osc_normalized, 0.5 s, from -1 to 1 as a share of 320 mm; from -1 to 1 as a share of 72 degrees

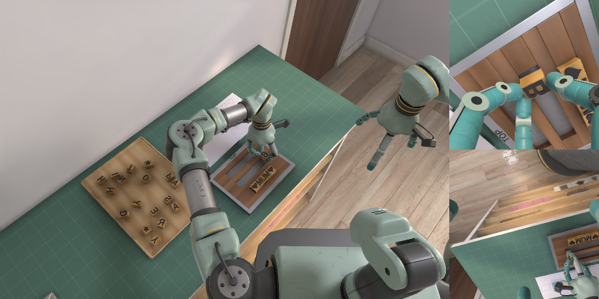R 423 -181 306, 0 0 -100, 0 100 0, 142, tips 0 -82 147, 71 41 147, -71 41 147. L 551 106 51, -8 -9 -99, -66 -74 12, 19, tips 0 34 147, 7 -5 147, -8 -5 147. Base. Camera -81 235 1046, 54 0 -84, 1 -100 1

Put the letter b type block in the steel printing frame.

[0.000, 0.000, 0.000, 0.000, 0.000, 0.000, -1.00, 0.000, 0.000, 0.000, 0.000, 0.000, 0.000, 0.000, 0.000, 0.000, 0.001, 0.004, -0.030, 0.018, -0.012, 0.003, 0.94, 0.000, 0.000, 0.000, 0.000, 0.000, 0.000, 0.000, 0.000, 0.000, 0.000, 0.000, 0.000]
